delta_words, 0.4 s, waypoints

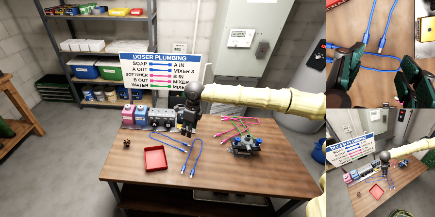R 133 596 564, 0 100 -1, 49 1 87, 61. Camera 732, 0 63 78, 100 0 0

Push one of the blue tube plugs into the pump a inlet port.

R left 22 down 53 away 14 tipaway 0
